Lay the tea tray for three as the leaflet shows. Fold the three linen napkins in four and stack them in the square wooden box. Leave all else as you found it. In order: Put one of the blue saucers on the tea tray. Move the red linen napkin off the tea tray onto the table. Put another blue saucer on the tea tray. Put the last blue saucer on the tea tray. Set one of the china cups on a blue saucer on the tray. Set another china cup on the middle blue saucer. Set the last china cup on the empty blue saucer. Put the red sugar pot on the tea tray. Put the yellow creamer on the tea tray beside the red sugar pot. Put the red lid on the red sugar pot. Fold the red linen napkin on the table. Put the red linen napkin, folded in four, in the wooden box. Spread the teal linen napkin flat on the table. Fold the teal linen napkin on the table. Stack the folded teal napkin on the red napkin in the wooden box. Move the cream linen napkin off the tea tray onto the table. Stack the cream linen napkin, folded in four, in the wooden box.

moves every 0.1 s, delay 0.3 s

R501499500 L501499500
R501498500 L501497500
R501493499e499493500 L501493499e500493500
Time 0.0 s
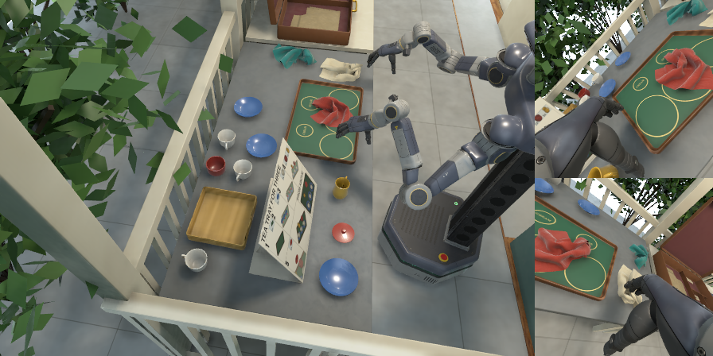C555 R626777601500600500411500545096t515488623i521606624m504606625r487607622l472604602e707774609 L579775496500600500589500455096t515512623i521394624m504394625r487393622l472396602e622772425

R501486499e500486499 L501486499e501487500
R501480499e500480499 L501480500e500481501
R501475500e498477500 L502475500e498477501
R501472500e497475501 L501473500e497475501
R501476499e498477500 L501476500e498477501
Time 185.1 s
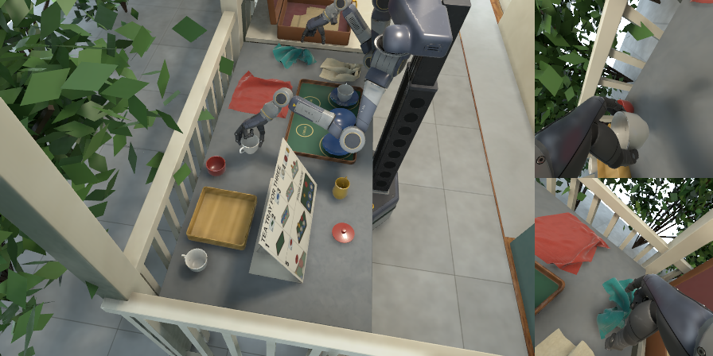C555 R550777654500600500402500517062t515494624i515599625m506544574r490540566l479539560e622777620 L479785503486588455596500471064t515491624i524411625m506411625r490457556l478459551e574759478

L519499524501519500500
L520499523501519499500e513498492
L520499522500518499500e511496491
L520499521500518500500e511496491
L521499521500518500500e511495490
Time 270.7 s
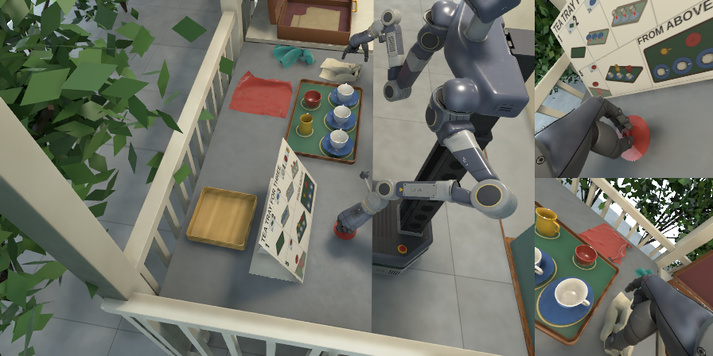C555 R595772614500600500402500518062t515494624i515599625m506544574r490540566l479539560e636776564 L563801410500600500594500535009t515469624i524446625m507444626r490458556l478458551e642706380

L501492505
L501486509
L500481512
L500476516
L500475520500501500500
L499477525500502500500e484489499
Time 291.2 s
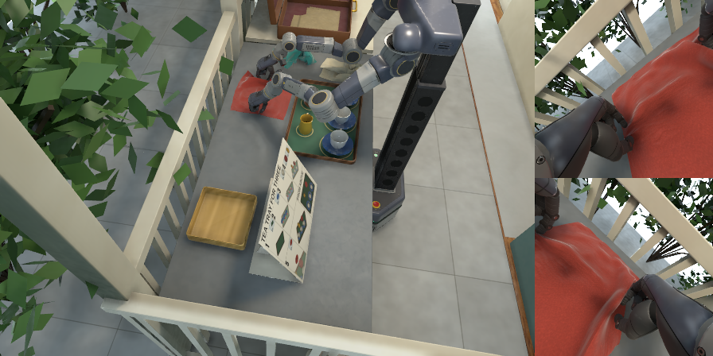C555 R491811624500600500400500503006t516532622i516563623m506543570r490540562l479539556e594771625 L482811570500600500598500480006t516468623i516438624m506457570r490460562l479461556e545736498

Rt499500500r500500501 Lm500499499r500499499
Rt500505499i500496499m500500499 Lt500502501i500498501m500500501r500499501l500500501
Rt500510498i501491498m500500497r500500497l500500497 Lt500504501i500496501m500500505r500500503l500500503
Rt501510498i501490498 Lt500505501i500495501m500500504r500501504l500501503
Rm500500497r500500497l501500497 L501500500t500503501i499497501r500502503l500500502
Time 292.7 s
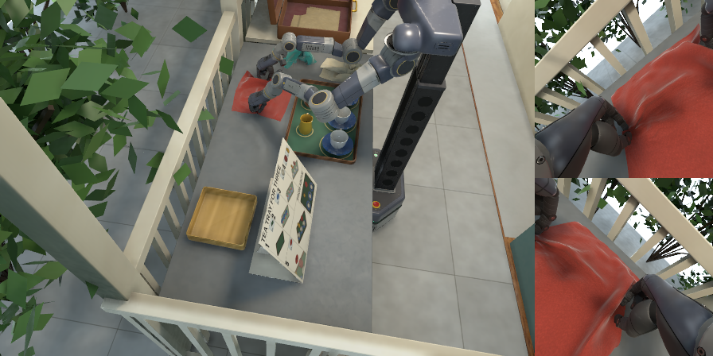C555 R491811624500600500400500503005t515532624i516562625m507543574r490540566l479539560e594771625 L482811569500600500598500480000t516460622i516444623m507457568r491460561l479460556e545736498

Rt499493502i499506502m500500502r500500502l500500502 Lt500499500i500501500r500499498l500499498
Rl500500502 Lt500500501i500499501m500499499
Lt500502501i500498501m500499501r500498500
Rm500501501l500500501 Lm500499503r500499502l500500502
L501500500m500500504r500500503l500501503
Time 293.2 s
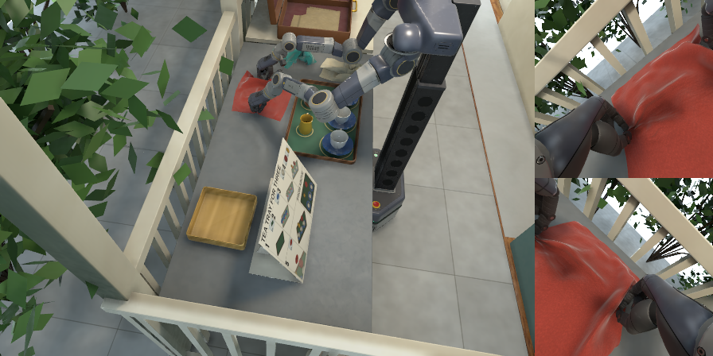C555 R491811624500600500400500503003t515534624i516560625m507543573r491540565l479539559e594771625 L482811569500600500598500480000t516460623i516444624m507456564r490459557l478459552e545736498

Lt499501501i499498501m500500504r500501503
Rt501498500 Lm500501503r500501503l501501502
Li499497501m499500503r500500503l501500502
Rt500505500i500496500 Lt500496499i500502499
Rt500505500 Lt501492498i501507498m500500499r499499499l500500499
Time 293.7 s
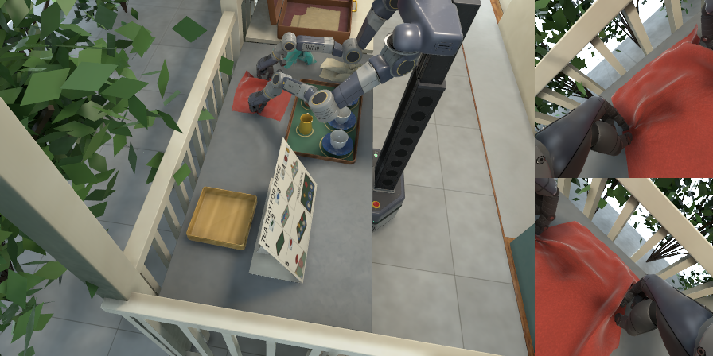C555 R491811624500600500400500503006t515532624i516561625m507544574r491540566l479539560e594771625 L482811570500600500598500480000t515462624i516443625m507457570r490460562l479460556e545736498

Ri501496500 Lt501492497m500500497r500500497l500500498
Rt500505500i501496500 Li501506498r500500497
Ri501496500 Lt501492498i501506498m500500497r500500497l501499498
Rt500504500i500496500 Li501506498m500500497l501499498
Rt500505500i500496500 Lm500500497r500499497l500499498
Rt500505500i500496500 Lt501492497i501507498m500500497l500500498
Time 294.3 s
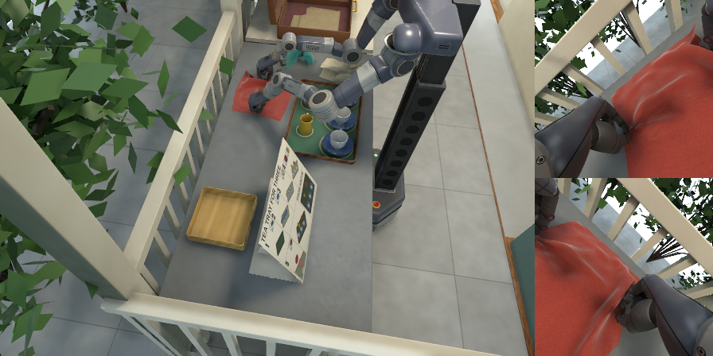C555 R491811624500600500400500503000t515538624i517555625m507544574r491540566l479539560e594771625 L482811569500600500598500480000t515460624i516445624m506456568r490459560l479460554e545736498

Rt500506500i501495499 Ll500499498
Rt500506499i501494498 Lt501492497m500499498r499499498
Rt500504498i501495498 Ll500499499
Rt501508496i502491497m500500498r499500499l500500498
Rt501512495i502487496m500500497r500500497 Lr500499500
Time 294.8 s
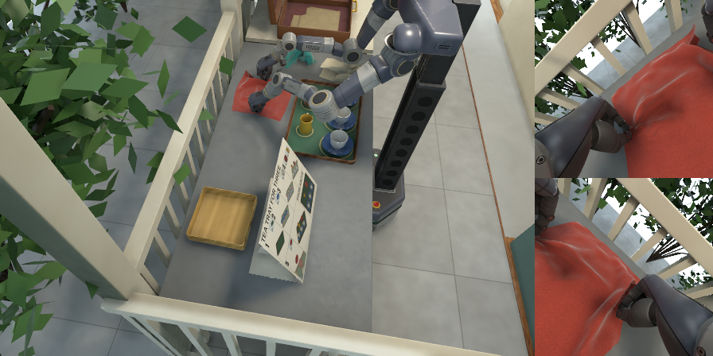C555 R491811624500600500400500503000t515542626i517553626m507544574r491540566l479539560e594770625 L482811570500600500598500480000t515460624i516445625m506456564r490458557l479458551e545736498

Rm500500497l501500497
Rm500500497r500500497
Rm500500497r500500497l501501497
Rm500500497
Rm500500497r500500497l500500498
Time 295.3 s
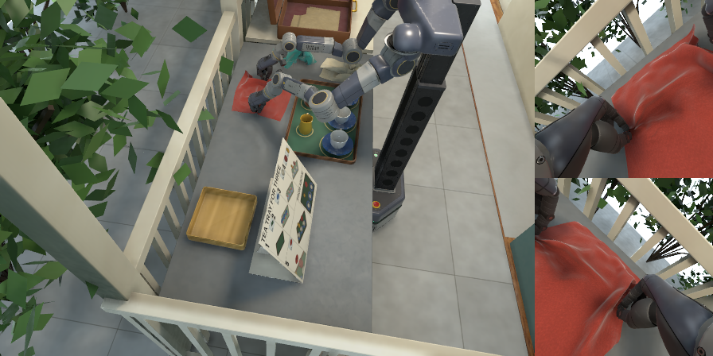C555 R491811624500600500400500503000t514542624i517552626m507544571r490540563l479539557e594770625 L482811570500600500598500480000t515460624i516445625m506455563r490457556l478458551e545736498

Rm500500497r500500497l500500498
Rm500500497l500500498
Rm500500497r500501498l500501498
R501500501l500501498
R501501502m500501498r499501499
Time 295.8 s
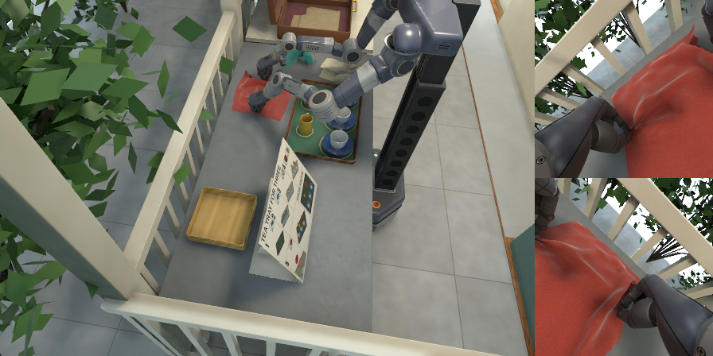C555 R491811624500600500400500503000t514542624i517551626m507544566r491540559l479540553e594771625 L482811570500600500598500480000t515460624i516445625m506455563r490457556l478458551e545736498

R501501504r499501499l500501499
R502501506
R502501508r500501499
R503501509r500501499
R503501509
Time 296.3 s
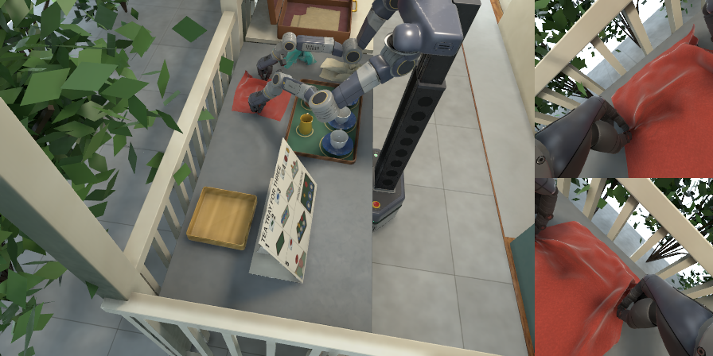C555 R491811625499600500400499503000t514542624i517551626m507545563r490541557l478541551e594771625 L482811569500600500598500480000t515460624i516445625m506455563r490457556l478458551e545736498

R503501510r500501499
R502501510
R502501509
R502501507
R502501505
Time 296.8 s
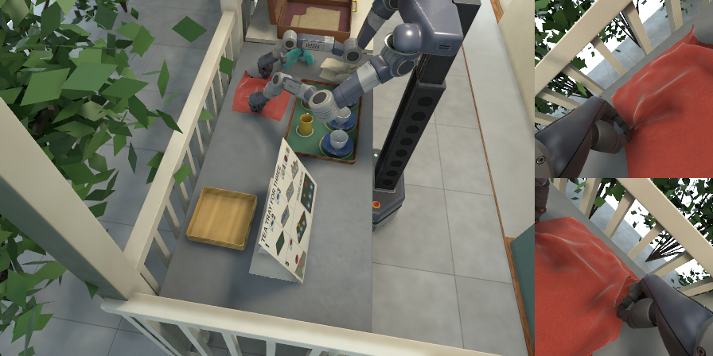C555 R492811630499600500400499503000t514542624i517551626m507545563r490543556l478542551e595771626 L482811569500600500598500480000t515460624i516445625m506455563r490457556l478458551e545736498

R502501504
hold
hold
hold
R501499500
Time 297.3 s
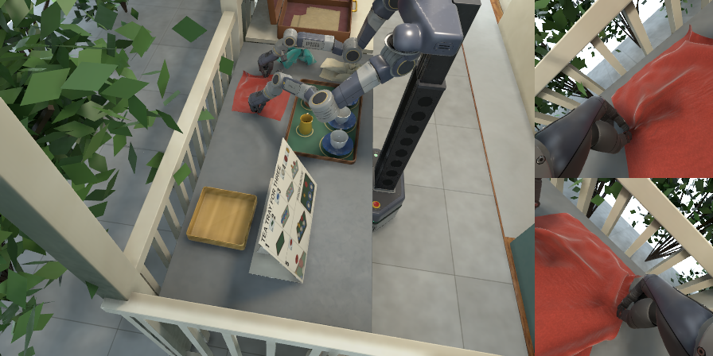C555 R492811632499600500400500503000t514542624i517551626m507545563r490543556l478542551e595771627 L482811570500600500598500480000t515460624i516445625m506455563r490457556l478458551e545736498

R501497500i502489496
R501494500t501507497i501493497m500499502r500499502l500499501
R501492500t501501499i500499499m500499506r500498507l500499503
R501494499t501492500i499508500m500499510r500498506l501497506
R501496498t501496500i500504500m499499509l501498507
R501498498500499500500t501490500i499510500r500500502
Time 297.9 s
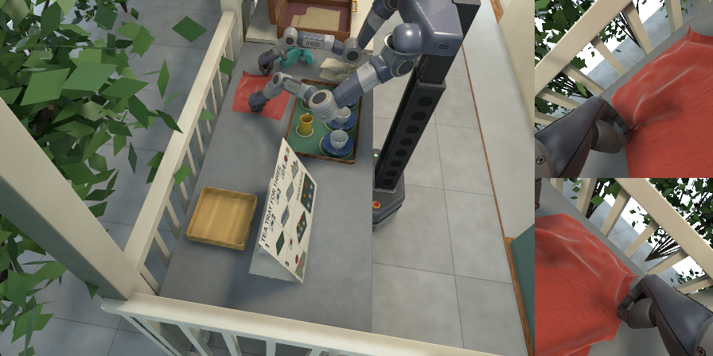C555 R492809633500600500400500503000t514541624i517552625m507544565r490542558l478541552e595771627 L482811570500600500598500480000t515460624i516445625m506455563r490457556l478458551e545736498

R502499498t500496500i499504500r500500502
R502499498500499500500t500492500i499509500r500500502l500500501
R502499498t500497500i499504500r500500502
R502499499500499500500t500493500i499508500r500500502
R502500499t500497500i500503500
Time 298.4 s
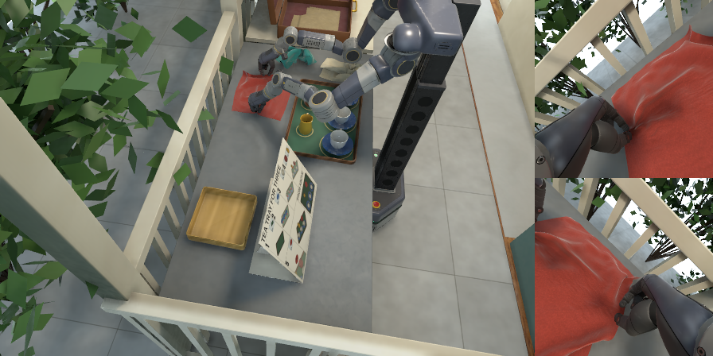C555 R493809632500600500400500501005t515532624i516561625m506543574r490541564l479539559e595771626 L482811570500600500598500480000t515460624i516445625m506455563r490457556l478458551e545736498

R502500498500499500500t500493500i500507500
R502500498t500497500i500503500
R502501499t500495500i499505500
R502503499
R501505499
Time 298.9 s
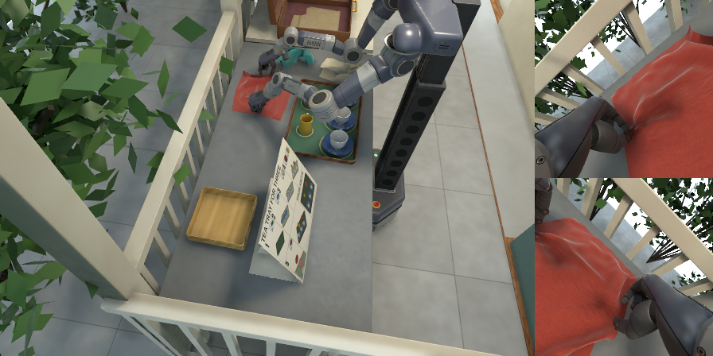C555 R493809631500600500400500500018t515524624i515570625m506543574r490541566l479539559e596771626 L482811570500600500598500480000t515460624i516445625m506455563r490457556l478458551e545736498

R501505500i500501500
R501504500
R501503500
hold
hold
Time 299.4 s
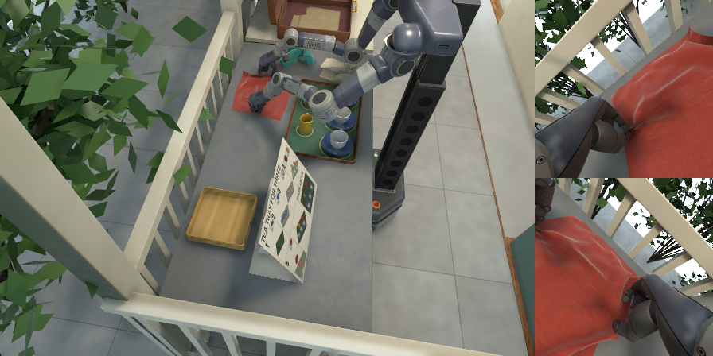C555 R493811630500600500400500500022t515521624i515573625m506543574r490541566l479539559e596771626 L482811570500600500598500480000t515460624i516445625m506455563r490457556l478458551e545736498

Rt500501500i500499500
Rt501505499i501495499m500500499
Rt501510498i501490498m501500497r500500497l501501498
Rt501510498i501490498
Rm500500497r500500497l501501497
Rt500504500i500496500m500500497r500500497
Rt499493502i499506502m500500503r500500503l500499503
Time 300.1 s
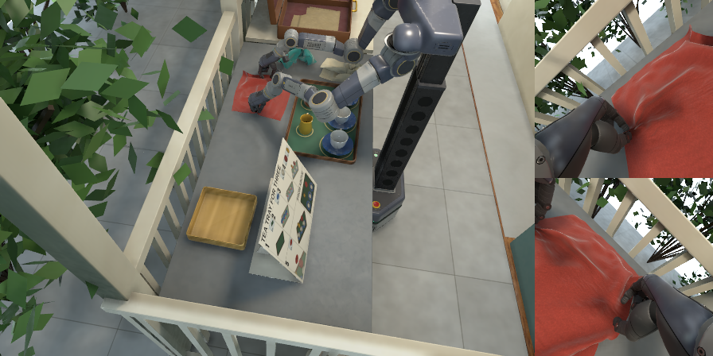C555 R493812630500600500400500500008t516530622i516563624m507543571r490541563l479540557e596771626 L482811570500600500598500480000t515460624i516445625m506455563r490457556l478458551e545736498

Rt499494502m500501503r500499503l500499503
Rt499496501i499504501m500501504r500500504
hold
Rt500505499i500495499r499500500
Rt501509498i501491498m500500497r500500497l500500497
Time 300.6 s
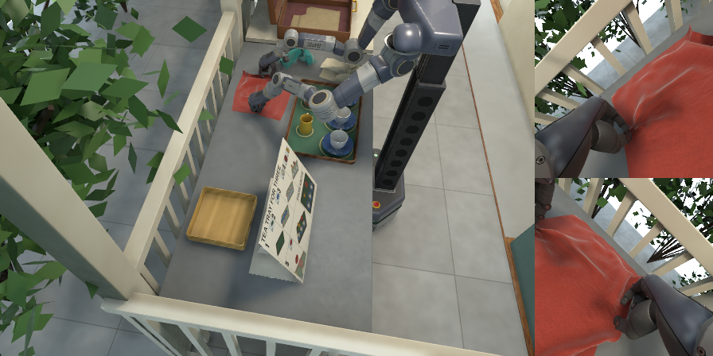C555 R493811630500600500400500500013t515527624i515566625m507544574r490540566l479539559e596771626 L482811570500600500598500480000t515460624i516445625m506455563r490457556l478458551e545736498

Rt501509498l501500497
Rt501506499i501494499m500500497r500500497
Rt500501500i500500501m500500497r500500497l501501497
Rt499494502i499505502m499500504r500500503l500500503
Rt499499501i499500500m500500503r500500503l500500502
Rt499497501i499501500m500500504r500500504l500500504
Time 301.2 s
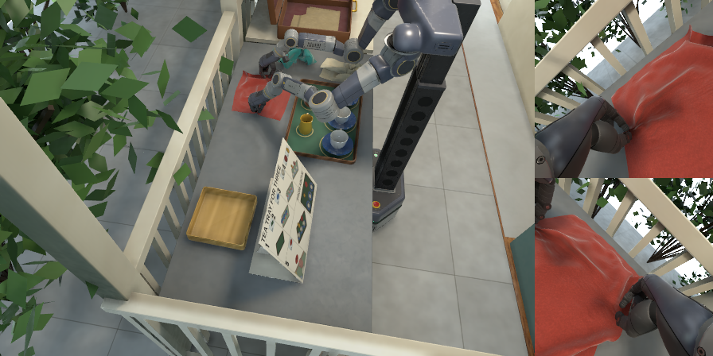C555 R493812630500600500400500500000t516536622i517557624m507544570r490540562l479539556e596771626 L482811570500600500598500480000t515460624i516445625m506455563r490457556l478458551e545736498

Rt500503499i500496499m500500499r500501500l500500501
Rt501507498i501493498m500500497r500500497l500500498
Rt500497501i499504501m500500501r500500501l500500501
Rt500500501i500502501m500500502r500500501l500500501
Rt499495502i499506502r500500502
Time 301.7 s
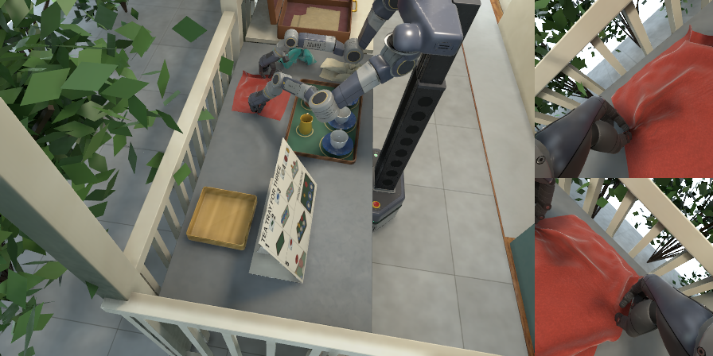C555 R493811630500600500400500500000t515536623i516556624m506544572r490541564l479539558e596771626 L482811570500600500598500480000t515460624i516445625m506455563r490457556l478458551e545736498

hold
Rt500497501
Rt500497501
hold
hold
Rt500498500
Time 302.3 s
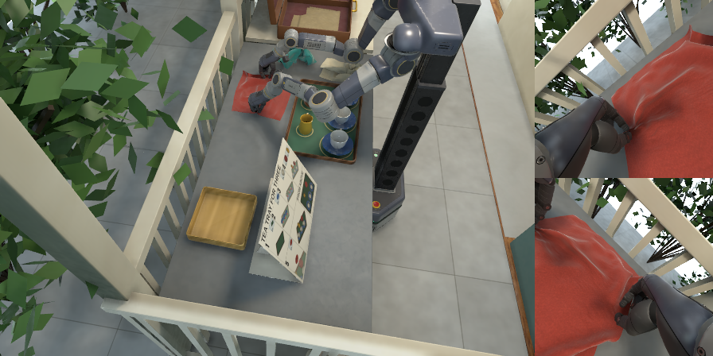C555 R493811630500600500400500500004t515533624i516561625m506544574r490540566l479539559e596771626 L482811570500600500598500480000t515460624i516445625m506455563r490457556l478458551e545736498

hold
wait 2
R501498500t500497500i500501500
R501497501
R501495501t500497500i499503500
R501496500500499501500t500499500
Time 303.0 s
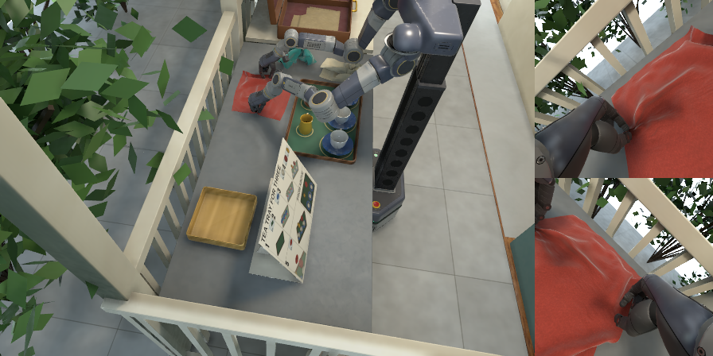C555 R493811630500600500400500500006t515532624i516561625m506544574r490540566l479539559e596771626 L482811570500600500598500480000t515460624i516445625m506455563r490457556l478458551e545736498

R501497500t500497500i499505500
R501499500500500501500i500504500
R501499500t500497500i500504500
R502499500500500502500t500496500i500505500
hold
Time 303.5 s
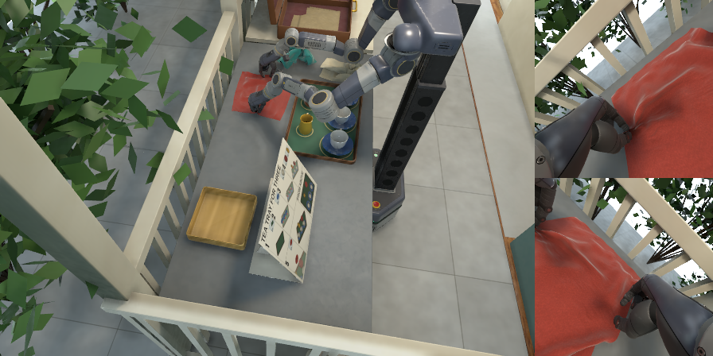C555 R494810630499600500400499499013t515527624i515566625m506544574r490540566l479539559e597772626 L482811570500600500598500480000t515460624i516445625m506455563r490457556l478458551e545736498

R502500500t501495500i500505500
R501501500500500501500
R501502500t500497500i500503500
R501503500
R501504500
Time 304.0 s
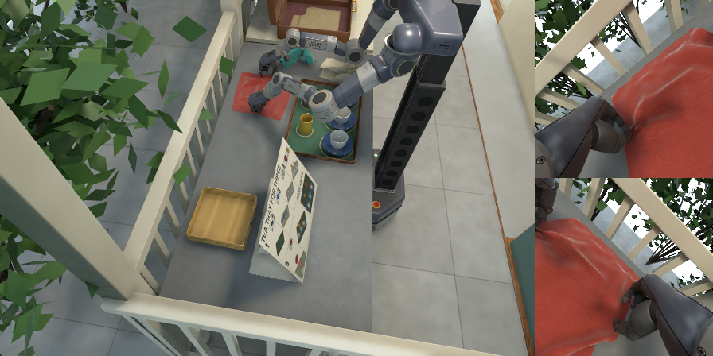C555 R494810630497600500400497499021t515522624i515572625m506544574r490540566l479539559e598772626 L482811570500600500598500480000t515460624i516445625m506455563r490457556l478458551e545736498

R501503500
hold
hold
Rt500503500i500497500
Rt501507499i501493499m500500498r500500499l500500499
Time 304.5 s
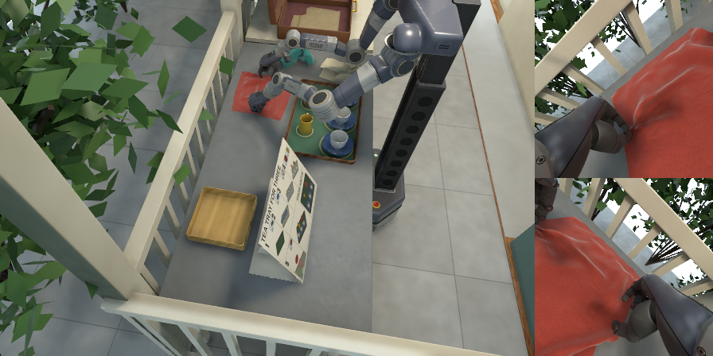C555 R494811630496600500400496499024t515520624i515574625m506544574r490540566l479539559e598772626 L482811570500600500598500480000t515460624i516445625m506455563r490457556l478458551e545736498

Rt501511498i501490498m500500497r500500497l501500497
R501502500t500499500i500501500m500500501r500500501l500500501
Rt500499501i500501501r500500501l500500501
Rt500502500i500498500m500500501r499500500l500500501
Rt500507499i500491498m500500497r500500497l501500497
Rt500506499r500500497
Rt500506499i500494499m500500497r500500497
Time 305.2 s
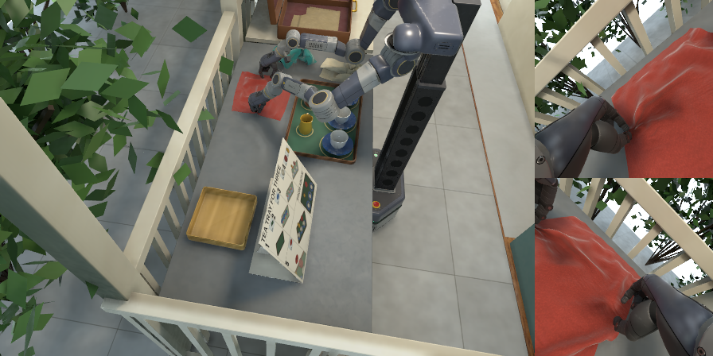C555 R494811630496600500400496499015t515526624i516569625m506544574r490540565l479539559e598772626 L482811570500600500598500480000t515460624i516445625m506455563r490457556l478458551e545736498

Rt500502500i500498500m500500497r500500497l501500498
Rt500503500i500497500m500500497l500500498
Rm500500497r500500497l500500498
Rt500504499i500496499m500500497l500500498
Rt500503500i500497500m500500497r500501497l500501498
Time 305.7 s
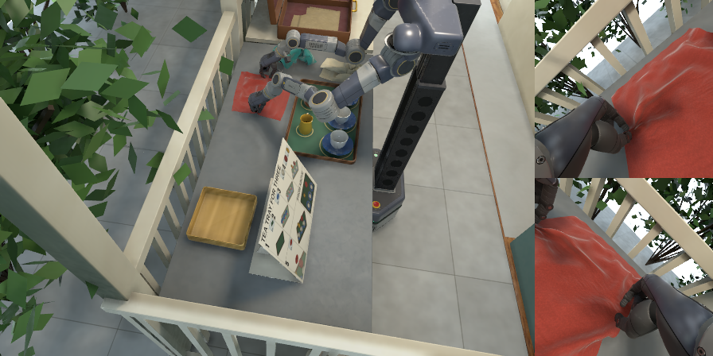C555 R494812630497600500400497499004t515533623i516560623m507544569r490540561l479539555e599772626 L482811570500600500598500480000t515460624i516445625m506455563r490457556l478458551e545736498

Rt500504500i500497500m500500497
Rt500503500i500497500m500501498l500501498
Rm500501498r499501499l500501499
Rt499494502i499506502m499500510r500499509l500499507
Rt499492502i499507502r500499509
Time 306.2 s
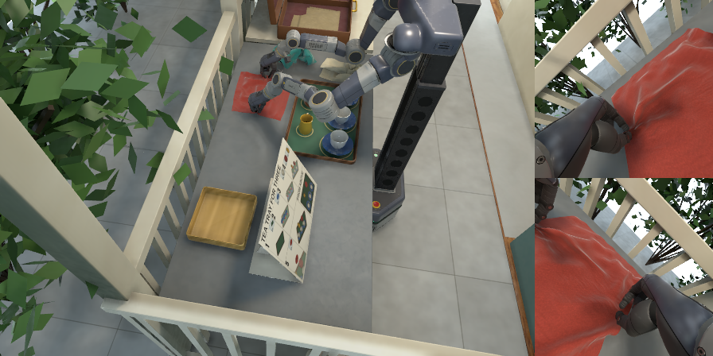C555 R494812630497600500400497499000t516537622i516556623m507544564r491541557l479540553e599772626 L482811570500600500598500480000t515460624i516445625m506455563r490457556l478458551e545736498

Rt499491503
Rt500492502
Rt500493502m500500501
hold
hold
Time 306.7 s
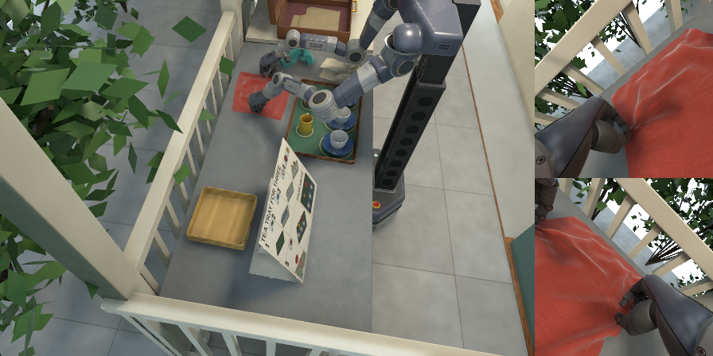C555 R494811630496600500400496499005t515533624i516562625m506544574r490540566l478539559e598772626 L482811569500600500598500480000t515460624i516445625m506455563r490457556l478458551e545736498

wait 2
R502501500
R502499500t500496500
R501497501500501500500
R500495501t500495500i499503500
R500495501500502500500t500499500
R500496501500503500500t500499499i499505500
R499498502500504500500i500504500
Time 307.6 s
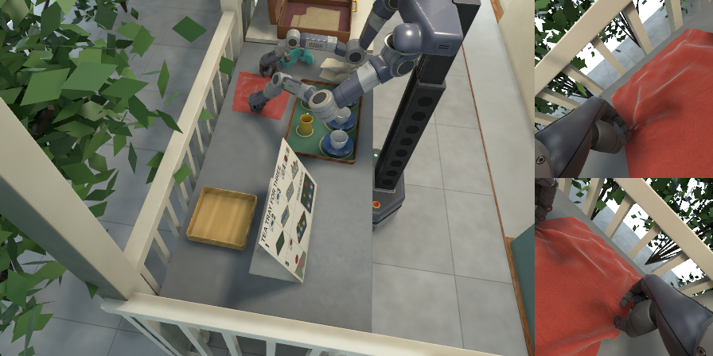C555 R494810631497600500400497500011t515527625i515562625m506544574r490540566l478539559e598772626 L482811570500600500598500480000t515460624i516445625m506455563r490457556l478458551e545736498

R499499502500504500500t500499499i500504500
R499500502500504500500t500497500i500504500
R499499502500503499500t501496500i500505500
R499500502500503499500t501496500
R500501501500503500500t500497500i500503500
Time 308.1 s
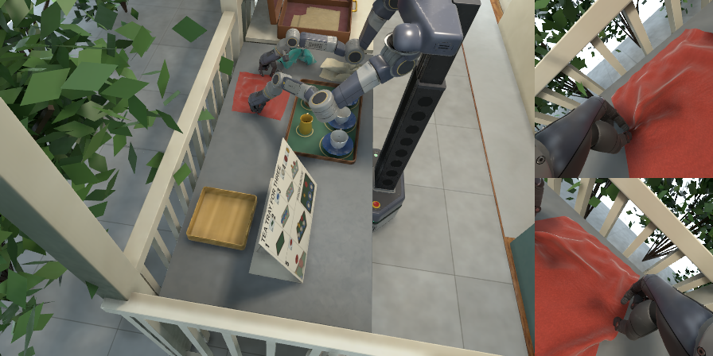C555 R493810632497600500400497507016t515525624i515568625m506544574r490540566l478539559e598772626 L482811570500600500598500480000t515460624i516445625m506455563r490457556l478458551e545736498

R501503500500502500500
R501505501500501500500
R500505501
R501503500
hold
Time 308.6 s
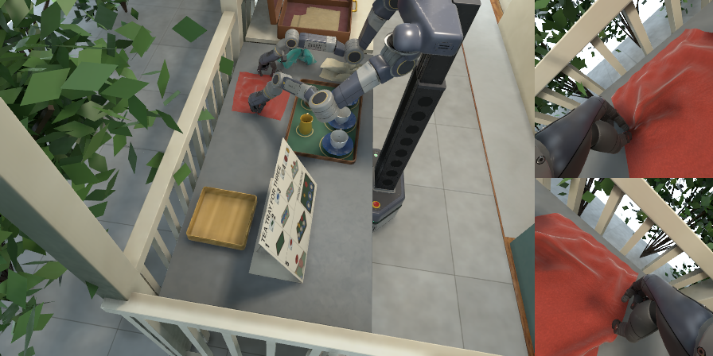C555 R493811632498600500401498511022t515521624i515573625m506544574r490540566l478539559e597772626 L482811570500600500598500480000t515460624i516445625m506455563r490457556l478458551e545736498

hold
L501496501
Rt501505499i500495499m500500499r500500499 L501491501
Rt500503500i499497500m500499500r499500500 L501487501
R501501500t501504500i500498500m500500499 L501487502e497492498
Rt500501501i500499501m500500501r500500501 L501488502e496491499
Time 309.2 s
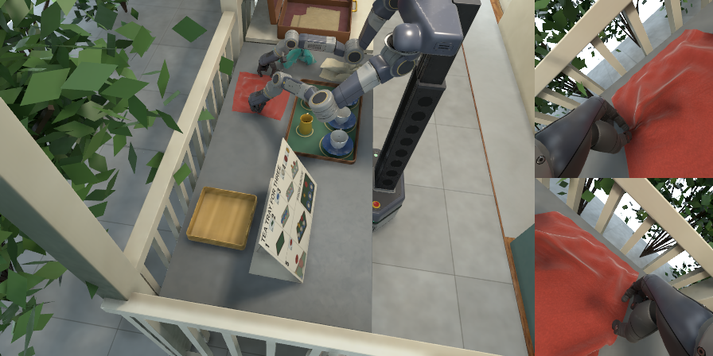C555 R493811632498600500401498511020t515522624i515570625m506544574r490540566l478539559e597772626 L482809570500600500598500480000t515460624i516445625m506455563r490457556l478458551e545735498

Rt500502500i500497500r500501500 L501488502
Rt501507499i501492499m500500498r500501498l501500498 L501488502
Rt500501500i500498500m500501500r500501500l501500500 L500488502
Rt500504499i500496499m500500499r500500499 L501493501
Rt499499501i499502501m500500502r500500501
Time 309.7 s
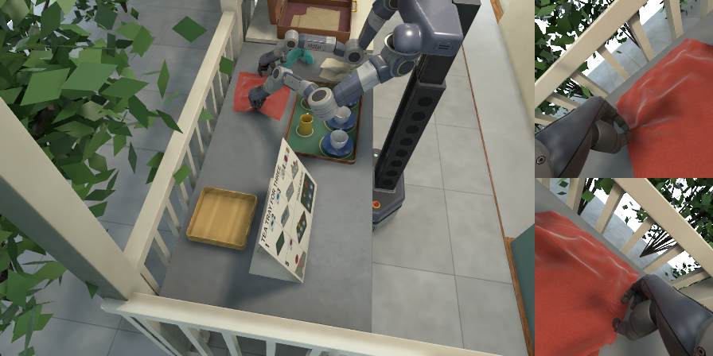C555 R493811632498600500401498511013t515526624i516565625m506543573r490541565l479539558e597772626 L482803571500600500598500480000t515460624i516445625m506455563r490457556l478458551e544732497

Rt500502500i500497499m500500501
Rt500505500i500494499m500500498r500500498l500500498
Rt500509498i501489497m500500497r500500497
Rt500505499i500495499m500500497l501500497
Rt500497501i499505502m500500503r500500502l500500502
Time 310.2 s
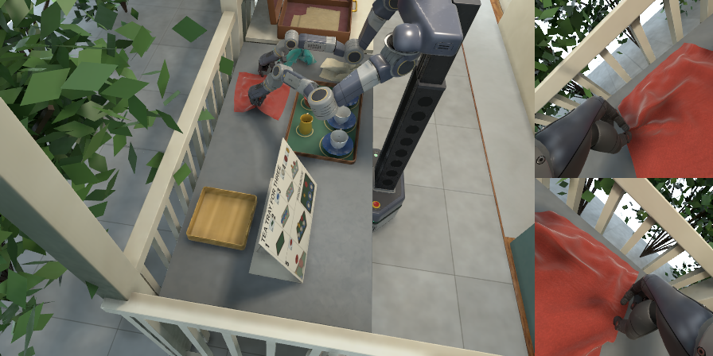C555 R493811632498600500401498511010t515528624i516563625m506543573r490541565l479539559e597772626 L482802571500600500598500480000t515460624i516445625m506455563r490457556l478458551e543731496

Rt500497502i499506502
Rt500499500i500501500m500500502r500500502l500500502
Rt500506499i501492498m500500497r500500498l500500498
Rr500500497l501500497
Rt500497501i499504501m500500501r500500501l500500501
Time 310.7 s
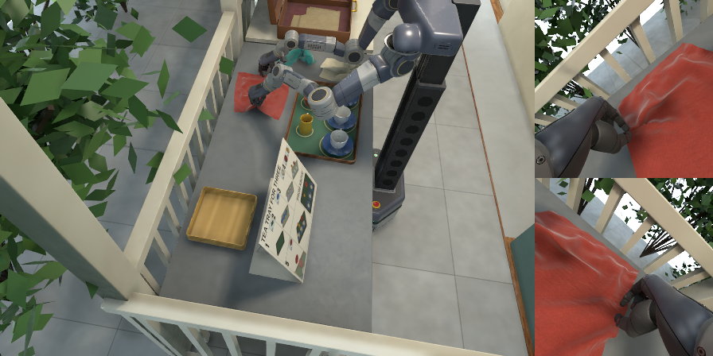C555 R493811632498600500401498511006t515532624i515562625m506543574r490540565l479539559e597772626 L482802571500600500598500480000t515460624i516445625m506455563r490457556l478458551e543731496

Rt500500501i500502501m500500502r500500502l500500502
Rt501504499i501496499m500500499r500501499l500501499
Rt501506499m500500497r500500497
Rt500504499i500496499m500500497r500500497
Rt500501500i499500500m500500497r500500497l501501498
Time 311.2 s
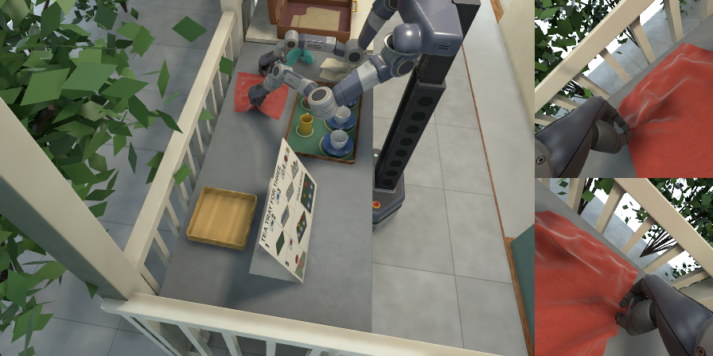C555 R493811632498600500401498511000t515536623i516558624m507543573r490541565l478539558e597772626 L482802571500600500598500480000t515460624i516446625m506455563r490457556l478458551e543731496

Rt500499501m500500497l500500498
Rt500498501i500502501r500501498
Rm500501500r500501500
Rm500500502r500500501l501500501
Rr500499502l501500502
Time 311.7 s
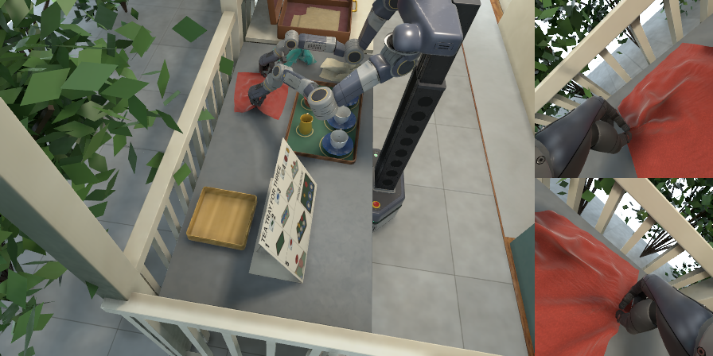C555 R493812632498600500401498511000t516538623i516557625m507544568r490541560l478540554e597772626 L482802571500600500598500480000t515460624i516446625m506455563r490457556l478458551e543731496

Rt499498501m500500502r500500502
R501498500t499496501i499502500m500500502r500500502l500500502
R501497500t499492501i499506501m500500502r500500502
R500495501t500491501i499507501m500499503r500499503l500500502
R500493501500501500500i499506500m500500502r500500502
R500495500t500494500i499506500m499500502r500500502
R499497500500501500500t500497500i500504500l500499501
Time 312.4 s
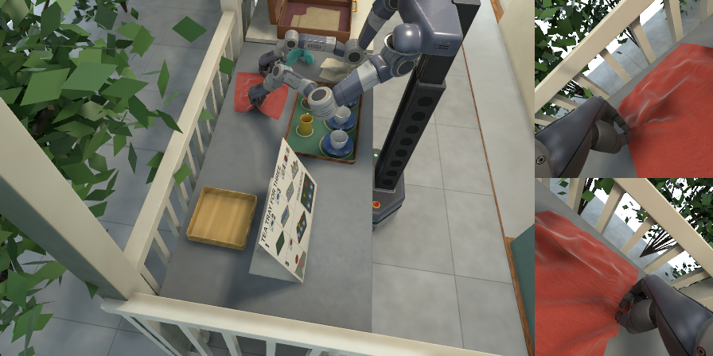C555 R493811632498600500401498511005t515533624i516561625m507544572r490541564l479540557e597772626 L482802571500600500598500480000t515460624i516446625m506455563r490457556l478458551e543731496

R499499500500502500500t500494500i500506500 L501499500
R499499500t500496500i500504500
R499499501500501500500t500493500i500507500
R499499501500502500500t500496500i500504500
R499499501t500493500i500507500
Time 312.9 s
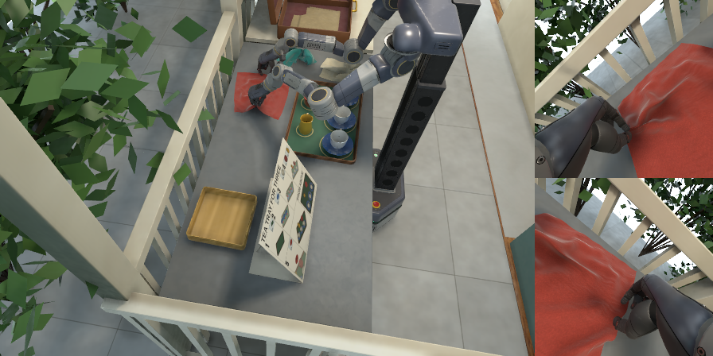C555 R492809632498600500401498514018t515524625i515570625m506543574r490540566l479539559e596771625 L482802571500600500598500480000t515460624i516446625m506455563r490457556l478458551e543731496

R499499500500501500500t500496500i499503500
R499500501500502500500t500492500i499507500
R499500501500502500500t500496500i500503500
Rt500493500i500507500
R499500500500501500500t500496500i500504500
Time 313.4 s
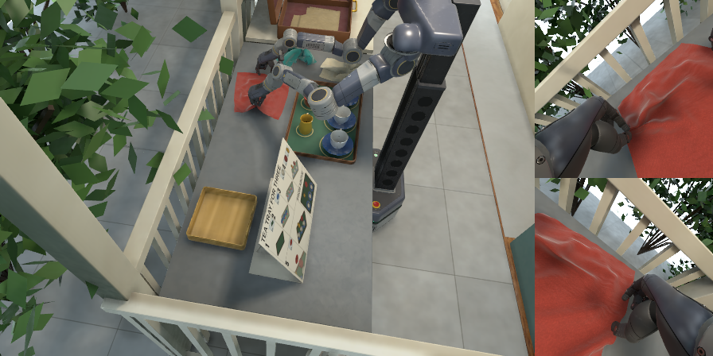C555 R491809633499600500401499517030t515516625i515578626m506543574r490540566l479539559e594771625 L482802571500600500598500480000t515460624i516446625m506455563r490457556l478458551e543731496

R499501500500502500500t500493500i500507500
R499501501i500504500
R500502501500501500500i500504500
R500504500
R501504500t500499500
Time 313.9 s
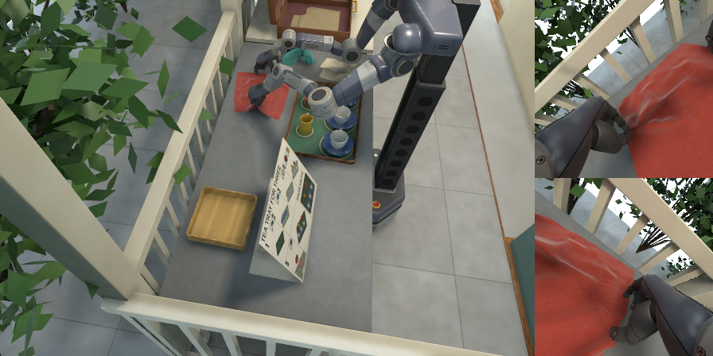C555 R490810633499600500402499519043t515507625i515587626m506543574r490540566l479539559e594770625 L482802571500600500598500480000t515460624i516446625m506455563r490457556l478458551e543731496

R501502500
hold
Rt500503500i500497500
Rt501508500i501492500m501500497r500500497l500500498
Rt501510500i501491500l501500497
Rm500500497r500500497
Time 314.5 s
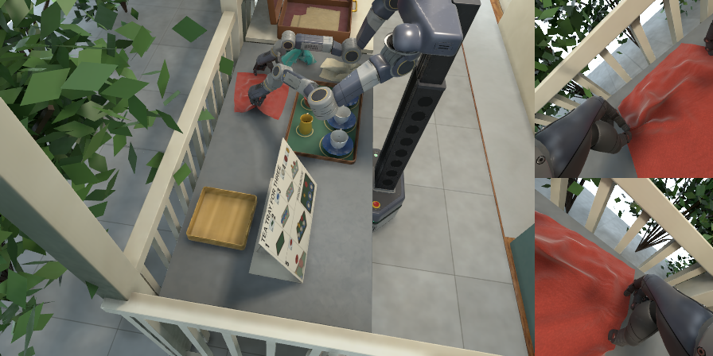C555 R489811633499600500402499520046t515505625i515588626m506543574r490540566l479539559e593770625 L482802571500600500598500480000t515460624i516446625m506455563r490457556l478458551e543731496

Rt500508500i500495500m500500497r500500497l501501497
Rt500496500i500506500m500500503r500500502l500500502
Rt500493500r500500502
Rt500491500i500507500l500500504
Rt500492499r500500502l500500502
